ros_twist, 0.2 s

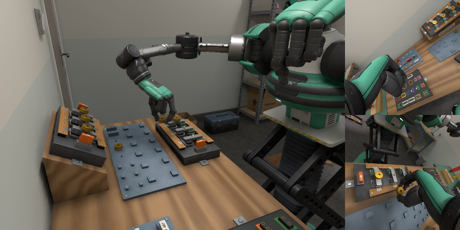R 503 -145 97, 2 3 -100, -73 69 1, 18, tips 14 31 124, 24 65 125, 6 63 124, -10 43 56, -22 42 50. L 431 243 306, 0 0 -100, -100 1 0, 0, tips 21 -44 81, 17 -48 125, 6 -43 74, -10 -40 66, -22 -38 60. Base. Camera 736 500 387, -36 -85 -38, -92 39 0

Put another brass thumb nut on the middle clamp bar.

right_twist: {linear: {x: -0.133, y: 0.038, z: 0.002}, angular: {x: 0.19, y: -0.05, z: 2.02}}
right_gripper: {position: 0.003}
right_thumb: {thumb_x: 0.000, thumb_y: 0.000, thumb_z: 0.000}
right_index: {index_x: 0.000, index_y: 0.000, index_z: 0.000}
right_middle: {middle_x: 0.000, middle_y: 0.000, middle_z: 0.000}
right_ring: {ring_x: 0.000, ring_y: 0.000, ring_z: 0.000}
right_little: {little_x: 0.000, little_y: 0.000, little_z: 0.000}
left_twist: {linear: {x: 0.000, y: 0.000, z: 0.000}, angular: {x: 0.00, y: 0.00, z: 0.00}}
left_gripper: {position: 0.000}
left_thumb: {thumb_x: 0.000, thumb_y: 0.000, thumb_z: 0.000}
left_index: {index_x: 0.000, index_y: 0.000, index_z: 0.000}
left_middle: {middle_x: 0.000, middle_y: 0.000, middle_z: 0.000}
left_ring: {ring_x: 0.000, ring_y: 0.000, ring_z: 0.000}
left_little: {little_x: 0.000, little_y: 0.000, little_z: 0.000}
cmd_vel: {linear: {x: 0.000, y: 0.000}, angular: {z: 0.00}}
